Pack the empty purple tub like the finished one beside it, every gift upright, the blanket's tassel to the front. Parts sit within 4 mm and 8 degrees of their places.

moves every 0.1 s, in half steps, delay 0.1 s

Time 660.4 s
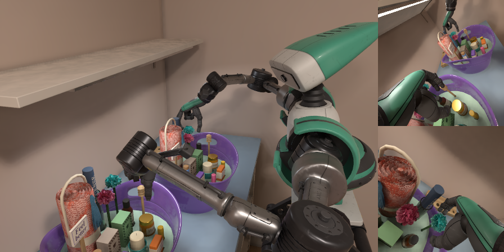C522 R494609517499600497406500533059t515509624i524584626m507583625r490541566l479540559e576573573 L465603407497598517518518403043t515482624i524424625m506424625r490460566l479461560e538582335

Ri500499500
R500484500
R500462500t500498500i500501500m500502500
R500454506500498500500t500494500i500506500m500506500e500480496
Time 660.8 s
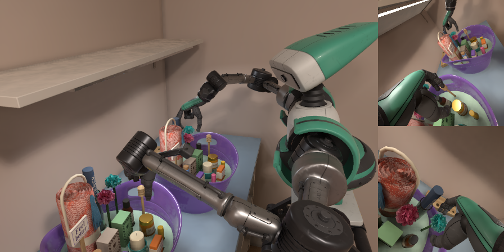C522 R494607517499600497406500533058t515510624i524583626m507583625r490540566l479540559e576573573 L465603407497598517518518403043t515482624i524424625m506424625r490460566l479461560e538582335

R499462514500496500500e508484500
R498482538502490500500e527498511
R497496568502480500500
R501506590502470498500
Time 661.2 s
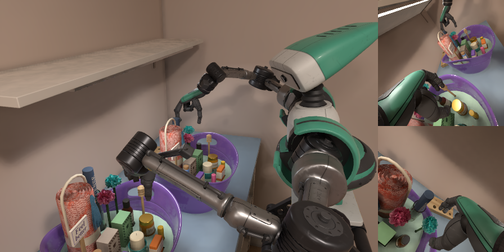C522 R493601522499600498404499528069t515505625i524589626m507589625r490540566l479540559e578571573 L465603406497598518518518403043t515482624i524424625m506424625r490460566l479461560e538582335

R507508600502462498500
R517508603502460500500
R523504603504462500500
R524502587504470500500
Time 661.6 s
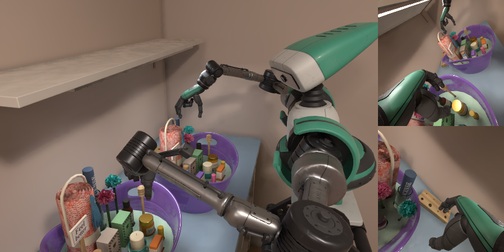C522 R495602542500600499400500503069t515505625i524589626m507589625r490540566l479540559e592576578 L465603407497598517518518403043t515482624i524424625m506424625r490460566l479461560e538582335

R515502565502480500500
R508502536500488500500
R501500516
hold
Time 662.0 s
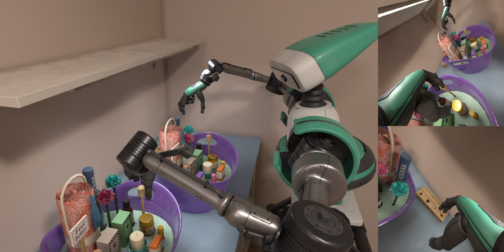C522 R498603554500600500401500490069t515505625i524589626m507589625r490540566l479540559e600579579 L465603407497598517518518403043t515482624i524424625m506424625r490460566l479461560e538582335

hold
R502500498
hold
hold
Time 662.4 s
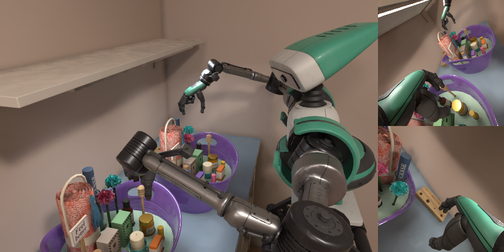C522 R498603554500600500401500490069t515505625i524589626m507589625r490540566l479540559e600579579 L465603407497598517518518403043t515482624i524424625m506424625r490460566l479461560e538582335

hold
hold
hold
hold
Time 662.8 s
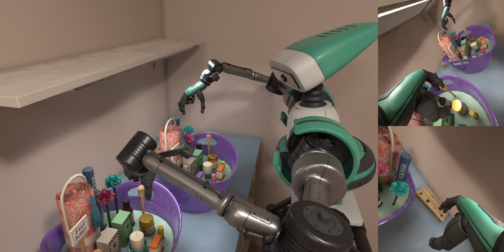C522 R498603554500600500401500490069t515505625i524589626m507589625r490540566l479540559e600579579 L465603407497598517518518403043t515482624i524424625m506424625r490460566l479461560e538582335

hold
hold
hold
